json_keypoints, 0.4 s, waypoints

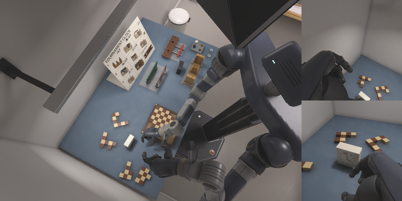R 530 19 72, 37 42 -83, 75 -66 1, 20, tips 15 23 124, 15 71 126, 7 44 74, -10 40 66, -21 39 59. L 524 101 501, 12 -63 -77, -98 -20 0, 39, tips 15 -10 124, 16 -83 125, 6 -44 74, -10 -40 66, -22 -40 59. Base. Camera 566 149 1208, -11 -33 -94, -97 24 2
{"right": {"points": [485.1, -30.9, 171.9, 515.0, 32.1, 72.2, 544.9, 6.0, 72.6], "thumb": [14.7, 22.8, 124.2], "index": [15.2, 71.1, 125.7], "middle": [6.6, 43.8, 73.9], "ring": [-9.9, 40.0, 65.9], "little": [-21.0, 39.1, 59.4]}, "left": {"points": [508.9, 176.8, 593.3, 495.1, 95.6, 501.2, 552.5, 107.2, 501.0], "thumb": [14.8, -9.9, 124.2], "index": [15.5, -83.4, 125.4], "middle": [6.4, -43.5, 74.1], "ring": [-10.1, -40.1, 65.9], "little": [-21.6, -39.5, 59.3]}, "base": [0.0, 0.0, 0.000]}

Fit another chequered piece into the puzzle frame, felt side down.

{"right": {"points": [483.8, -31.2, 172.4, 514.0, 31.6, 72.8, 543.6, 5.8, 73.2], "thumb": [14.8, 22.0, 124.2], "index": [15.1, 70.9, 125.7], "middle": [6.6, 44.0, 74.0], "ring": [-9.9, 40.0, 65.1], "little": [-21.6, 39.2, 58.9]}, "left": {"points": [506.8, 176.2, 594.2, 493.1, 95.0, 502.1, 550.8, 106.7, 502.1], "thumb": [14.9, -9.5, 124.2], "index": [15.5, -83.6, 125.4], "middle": [6.4, -43.4, 73.7], "ring": [-10.2, -40.0, 65.8], "little": [-21.0, -39.7, 58.8]}, "base": [29.6, -7.3, 0.003]}
